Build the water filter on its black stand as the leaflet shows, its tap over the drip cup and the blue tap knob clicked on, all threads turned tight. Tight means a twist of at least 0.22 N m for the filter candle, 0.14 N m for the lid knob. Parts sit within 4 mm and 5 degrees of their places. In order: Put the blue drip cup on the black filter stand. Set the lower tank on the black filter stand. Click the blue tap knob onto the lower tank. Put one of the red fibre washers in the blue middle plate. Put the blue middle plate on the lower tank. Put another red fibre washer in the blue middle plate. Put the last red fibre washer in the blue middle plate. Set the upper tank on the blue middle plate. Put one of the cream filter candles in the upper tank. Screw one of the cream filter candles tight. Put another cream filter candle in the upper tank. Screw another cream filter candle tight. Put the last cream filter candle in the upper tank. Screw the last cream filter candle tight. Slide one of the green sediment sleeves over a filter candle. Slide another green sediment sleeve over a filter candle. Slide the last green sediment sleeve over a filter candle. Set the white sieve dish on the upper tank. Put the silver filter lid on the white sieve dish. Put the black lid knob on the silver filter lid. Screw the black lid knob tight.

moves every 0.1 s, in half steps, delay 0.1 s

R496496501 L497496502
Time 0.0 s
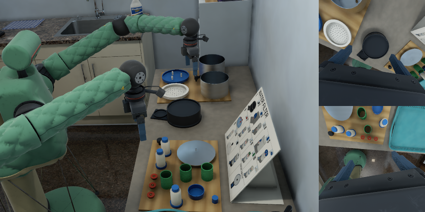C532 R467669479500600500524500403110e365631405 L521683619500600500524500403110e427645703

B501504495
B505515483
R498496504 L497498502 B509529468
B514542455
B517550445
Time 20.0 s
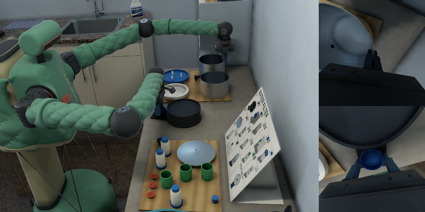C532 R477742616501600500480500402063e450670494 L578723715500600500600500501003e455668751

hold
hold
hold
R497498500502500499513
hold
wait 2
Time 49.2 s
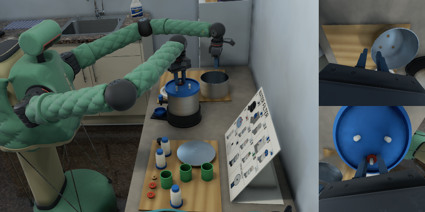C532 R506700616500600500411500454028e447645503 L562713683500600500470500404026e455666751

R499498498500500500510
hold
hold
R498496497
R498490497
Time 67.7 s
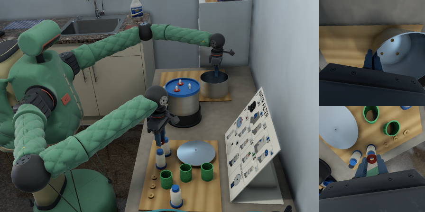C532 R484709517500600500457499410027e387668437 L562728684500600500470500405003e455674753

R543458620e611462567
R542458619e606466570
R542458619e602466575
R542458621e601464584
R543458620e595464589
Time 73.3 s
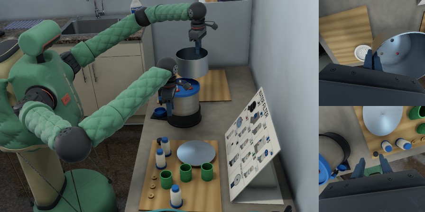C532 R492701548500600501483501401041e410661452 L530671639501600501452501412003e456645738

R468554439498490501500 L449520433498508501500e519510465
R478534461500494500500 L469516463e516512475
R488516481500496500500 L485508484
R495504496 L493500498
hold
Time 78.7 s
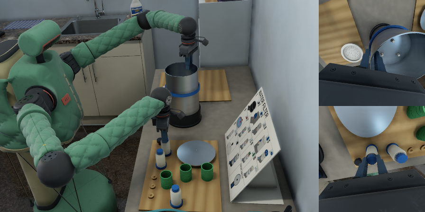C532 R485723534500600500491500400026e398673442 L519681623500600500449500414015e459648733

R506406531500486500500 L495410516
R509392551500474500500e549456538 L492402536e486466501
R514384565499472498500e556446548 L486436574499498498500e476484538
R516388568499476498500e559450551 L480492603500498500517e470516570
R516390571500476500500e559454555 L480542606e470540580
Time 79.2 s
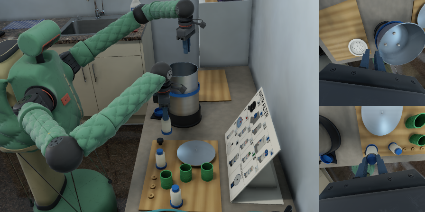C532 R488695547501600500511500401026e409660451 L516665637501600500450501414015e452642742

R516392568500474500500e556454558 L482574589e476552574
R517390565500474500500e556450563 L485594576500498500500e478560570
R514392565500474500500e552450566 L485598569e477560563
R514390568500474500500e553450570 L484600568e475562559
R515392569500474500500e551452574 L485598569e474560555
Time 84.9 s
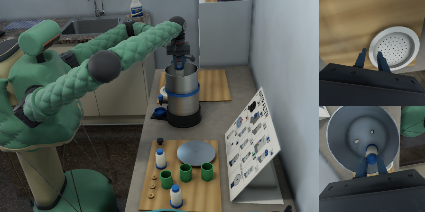C532 R506679616500600500402500522026e435616510 L507732686501600500451500413032e428677784

R496504498501542502500
R496504498500540500500e503492518
R496504498500540500500
R497504500501552502500
R497506500501582502500e495476529
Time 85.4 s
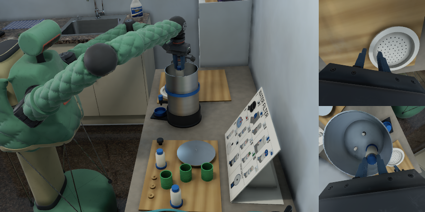C532 R506679616501600500416500554026e433613511 L507732686501600500451500413032e428677784

R496506498500606500500
R497506500498618501500e483458543
R499506498498622501500
R499506498500618500500e480458550
R498506497500620500500
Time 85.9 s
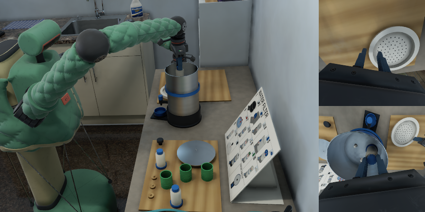C532 R506679616500600500505500600026e424598521 L507732686501600500451500413032e428677784

R498506497500622500500e477456563
R499506498498618501500
R499506498498618501500
R498504497498622501500e475460579
R498502497498620501500
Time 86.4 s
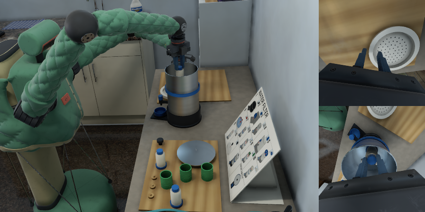C532 R506679616500600501592500539026e414584536 L507732686501600500451500413032e428677784

R498500497497600500500
R498500497497558500500
hold
hold
hold
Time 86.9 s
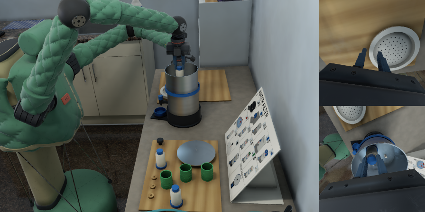C532 R506679616500600499599500483026e409579545 L507732686501600500451500413032e428677784

R498496497500500500500
hold
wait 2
R496500498500500500510e524516499
R497500500502494499509e534528479
R497498500503458500500e565564423
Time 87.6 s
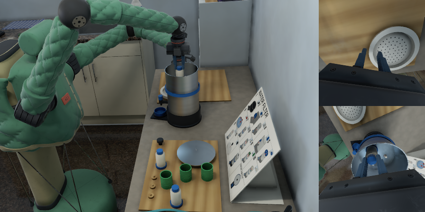C532 R506679616500600499599500483035e409580544 L507732686501600500451500413032e428677784

R498492497501418502500e588596391
R501492492500398500500e580592410
R499494496500394500500e560570450
R494494502500392500500 L494496502500498500500
R494496502500392500500
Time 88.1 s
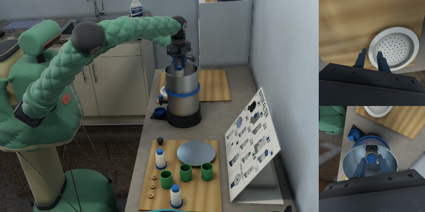C532 R507678615499600500580500560035e423596522 L508732686501600500451501413032e428677784

R497498500500392500500e545560476
R500500497502394499500
R498500497502394499500
R498498497500390500500e538556487
R497496500500390500500 L499496498
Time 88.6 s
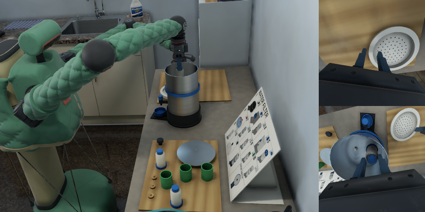C532 R506678615500600500491500600035e431610513 L507732686500600500452500412032e428677784

R497496500500394500500e535552493
R496498498500392500500
R496498498500392500500e532550496
R498500497500394500500
R498498497500392500500e526544498
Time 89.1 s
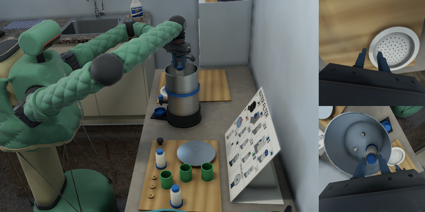C532 R506678616500600500411500545035e438622508 L507732686500600500452500412032e428677784

R499500498500396500500e519530505
R497500500500398500500
R497502500500398500500e525540503
R498500497500398500500
R498498497500426500500
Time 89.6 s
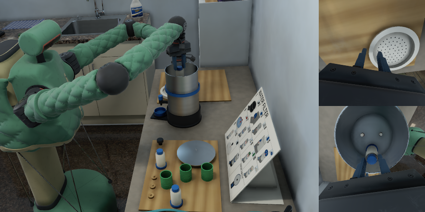C532 R506679616500600500413500451035e442630506 L507732686500600500452500412032e428677784

R496500498500468500482
hold
R497496500500500500500
hold
R498496497500502500500
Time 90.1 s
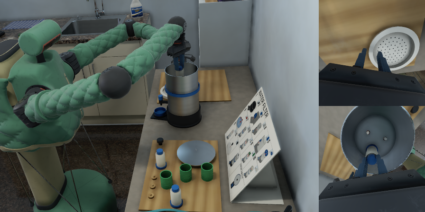C532 R506679616500600500427500432026e443634506 L507732686500600500452500412032e428677784

R498500497500534500500e501494512
R498504497500578500500
R498506497500604500500
R498506497500614500500e493472518
R499506498500616500500
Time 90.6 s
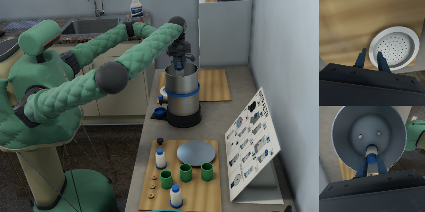C532 R506679616500600500401500483026e441629506 L507732686500600500452500412032e428677784

R498506497500618500500e488462524
R498506497500618500500
R498506497498618501500
R498506497498618501500e487462530
R498506497500618500500
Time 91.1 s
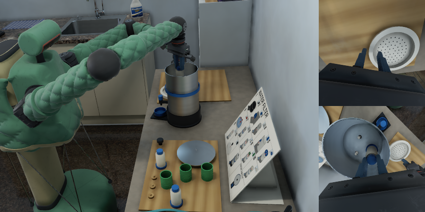C532 R506679616500600500449500586026e434615511 L507732686500600500452500412032e428677784

R498506497500620500500e483458538
R498506497498618501500
R498506497498618501500
R498506497498620501500e482456549
R498506497498618501500
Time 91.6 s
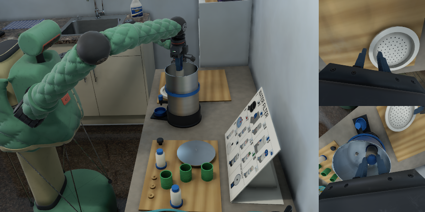C532 R506679616500600501544499590026e428604517 L507732686500600500452500412032e428677784

R498506497498622501500
R498506497498618501500e477456563
R498506497498620501500
R498504497498618501500
R498502497498620501500
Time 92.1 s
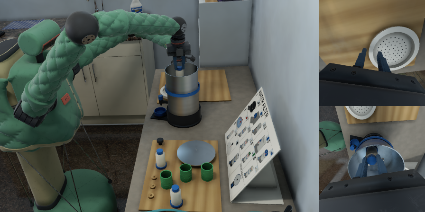C532 R506679616500600501600500501026e418589529 L507732686500600500452500412032e428677784

R498500497498594501500
R498500497498546501500
hold
hold
hold
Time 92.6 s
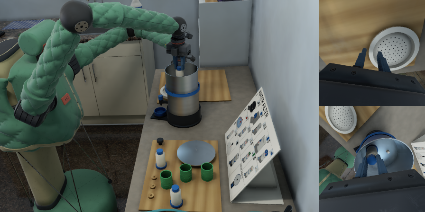C532 R506679616500600500587500450026e412582540 L507732686500600500452500412032e428677784

R496498498500500500500
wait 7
R498498497500500500510
R498498497499492498509
R499494498499452498500
R499490498500406500500
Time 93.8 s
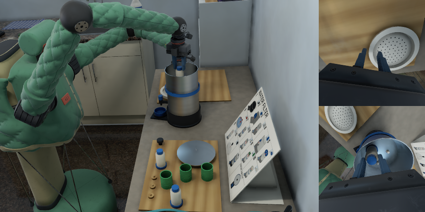C532 R506679615500600500588500452036e411582539 L507732686500600500452500412032e428677784

R499494496500384500500
R499496496500380500500
R499496498500382500500e553560457
R497496500500382500500
R496496501500382500500
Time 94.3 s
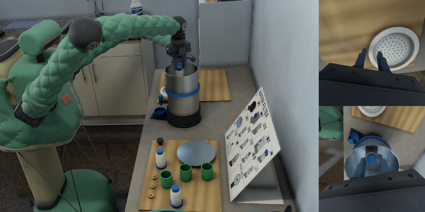C532 R507678615500600500581500558035e424597521 L507732686500600500452500412032e428677784

R496498498500382500500e547564469
R498498497502382499500
R498498497502380499500e543564477
R498498497500382500500
R497498500500382500500e540558490
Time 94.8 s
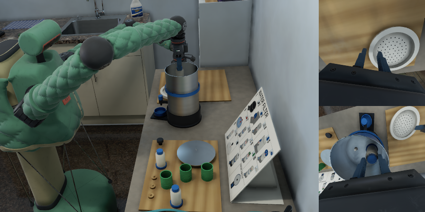C532 R507678615500600501494499600035e431609513 L507732686500600500452500412032e428677784

R497498500500382500500
R497498500500386500500
R498498497500386500500e535554496
R498498497500386500500
R496498498500388500500e530550500
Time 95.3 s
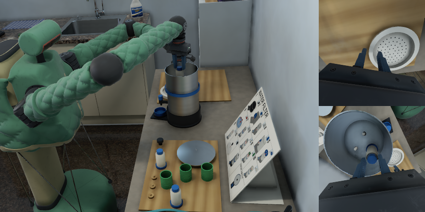C532 R507678615500600500405500532035e439624507 L507732686500600500452500412032e428677784

R496504498500386500500
R499502498500388500500e528550501
R499500498500386500500
R497498500500416500500
R496498498500462500482
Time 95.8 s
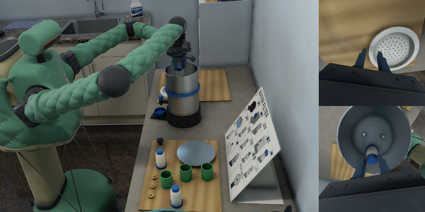C532 R507679615500600500420500440035e443634506 L507732686500600500452500412032e428677784

hold
hold
hold
hold
R497500500500530500500e502494513
R497504500500574500500
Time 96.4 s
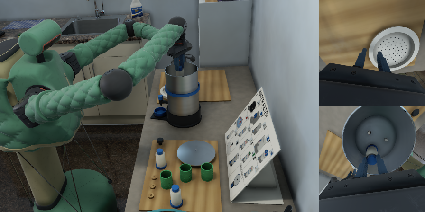C532 R506679615500600500431500428026e444636505 L507732686500600500452500412032e428677784

R497506500500604500500e494476515
R499508498500610500500
R499508498500616500500e492470516
R499508498500614500500e492468519
R499508498500616500500e489466521
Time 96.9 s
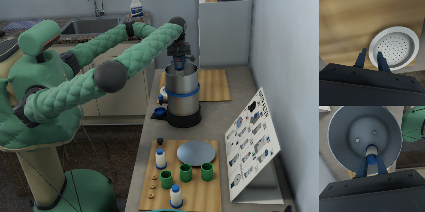C532 R506679615500600501400500506026e440627507 L507732686500600500452500412032e428677784

R499508498500616500500e488466524
R502508499500620500500e488464527
R502508499498618501500e489464528
R500506497498620501500e486462531
R500506497500618500500
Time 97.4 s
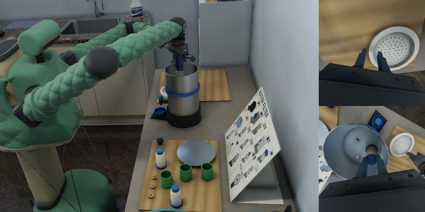C532 R506679616500600501460499591026e434615511 L507732686500600500452500412032e428677784

R499506496499620498500e481456537
R499506496497618500500
R499506496497618500500e480454550
R501506494498620501500
R500506493498620501500e478454560
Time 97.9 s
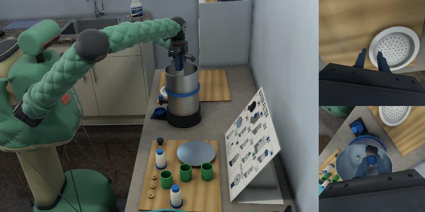C532 R506679616500600501563499578026e426601519 L507732686500600500452500412032e428677784

R500506493498618501500
R498506494497618500500
R497502492497620500500
R497500492498602501500
R498500494498558501500
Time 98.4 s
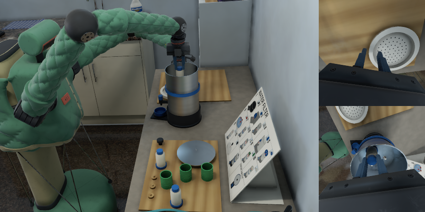C532 R507679616501600500595500469026e414585535 L507732686500600500452500412032e428677784

R496500495
hold
hold
R496496498500500500500
hold
hold
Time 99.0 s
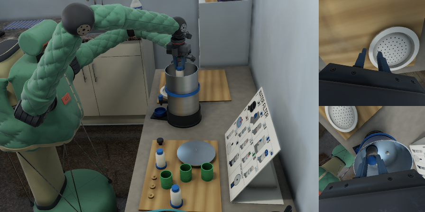C532 R507679616500600500589500455026e413584537 L507732686500600500452500412032e428677784

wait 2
R498498497500500500510
R498500497500494500509
R496496495498454501500
R496490495498410501500
R498492494500390500500
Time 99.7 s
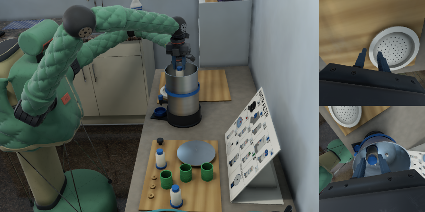C532 R506679616500600499599500488036e417588531 L507732686500600500452500412032e428677784

R499496496502386499500
R499498498500384500500e551562461
R497498500500384500500
R496498501500384500500
R496498498500388500500e545560473
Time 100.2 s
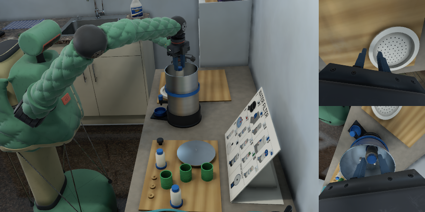C532 R506679615500600500566500575035e425599520 L507732686500600500452500412032e428677784

R498498497500386500500
R498496497500386500500e541558481
R499498498500386500500
R497498500500388500500e537556489
R496498498500384500500
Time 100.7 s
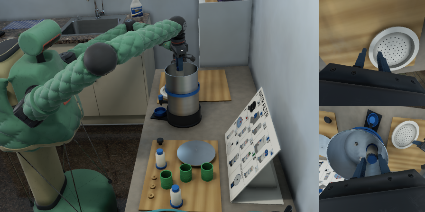C532 R506679615500600500456500590035e434615510 L507732686500600500452500412032e428677784

R496498498500384500500e534556492
R499498498501388502500
R497498500501388502500e532550499
R498498497500384500500
R496496498500386500500
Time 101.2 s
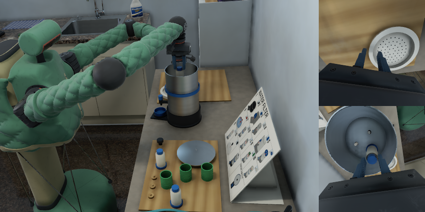C532 R506679615500600500401500514035e439625507 L507732686500600500452500412032e428677784

R496502498500386500500e530550503
R499504498500384500500
R499502498500384500500e525546506
R498500497500394500500
R496498498500434500500
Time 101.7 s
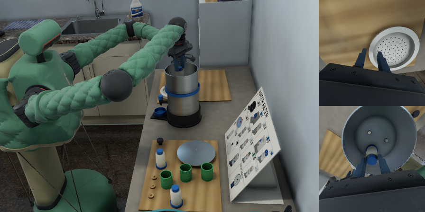C532 R506679615500600500440500420035e445636505 L507732686500600500452500412032e428677784

R496500498500474500482
hold
hold
hold
R499498498500508500500
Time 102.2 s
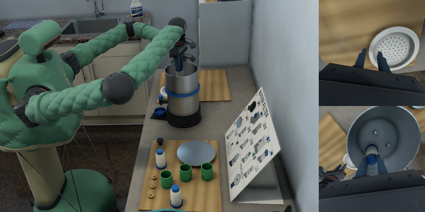C532 R506680615500600500457500410026e446639505 L507732686500600500452500412032e428677784

R499500498500548500500e501490512
R499502498500590500500
R499504498500608500500
R499504498500612500500e492472513
R499504498500612500500
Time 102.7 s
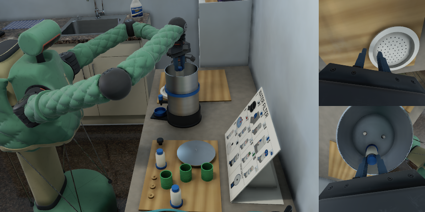C532 R506680615499600501407500463026e443633505 L507732686500600500452500412032e428677784

R499504498500614500500
R499504498498614501500e490468520
R499504498498616501500
R499504498499614498500
R499504498499618498500e487462525
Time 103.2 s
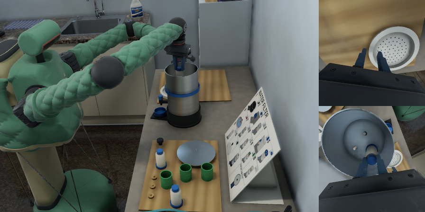C532 R506680615500600501416499554026e439624507 L507732686500600500452500412032e428677784

R499504498500620500500
R499504498500620500500e484456532
R499504498498620501500
R499504498498620501500
R498506497497616500500e484458542
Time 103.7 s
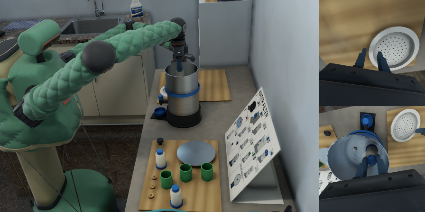C532 R506680615500600501522499597026e431609513 L507732686500600500452500412032e428677784

R498510497497616500500
R498516497498616501500e483458550
R498520497498618501500
R498522497498618501500
R498522497498616501500
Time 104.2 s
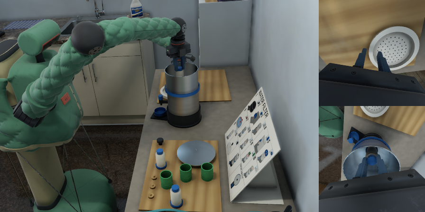C532 R506680615500600500597500524026e422594525 L507732686501600500452500412032e428677784

R498522497498588501500
R498522497498540501500
hold
hold
R498520497500510500500
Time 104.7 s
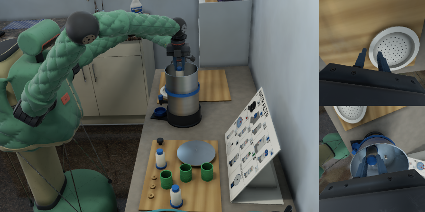C532 R506680615500600500599500485026e419590530 L507732686500600500452500412032e428677784

R498520497500518500500
R498520497500514500500
hold
hold
R498510497
R496500495499500498513
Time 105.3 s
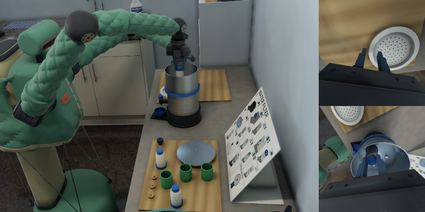C532 R506680615500600500597500477026e418589531 L507732686500600500452500412032e428677784

R496498495
hold
hold
R494492499500500500500
R495468496
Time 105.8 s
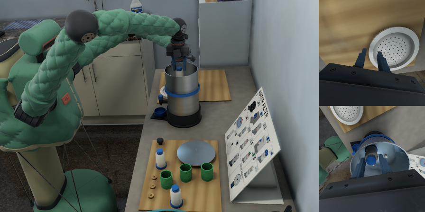C532 R506680615500600500597500477039e417588531 L507732686500600500452500412032e428677784

R494444489500496500500e495496504
R488442464500476500500
R482454436500454500500e506530422
R478474411500438500500e516556385
R475492398500430500503
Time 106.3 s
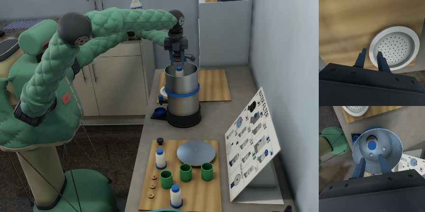C532 R503668603500600500600500507039e413591514 L507732686501600500452500412032e428677784

R473498398500428500500
R472498406500430500500
R471504409500430500500
R473514408500430500500
R476528405500428500500e488560418
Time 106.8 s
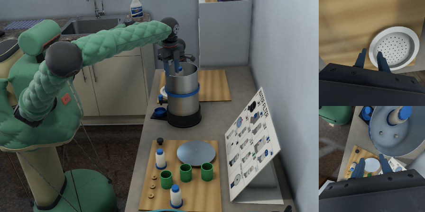C532 R496670577501600500574499567042e407605485 L507732686501600500452500412032e427677784

R477538410498428501500
R476550415498428501500
R476556418500428500500
R477556420500430500500e486570435
R477558420500430500500e481566439
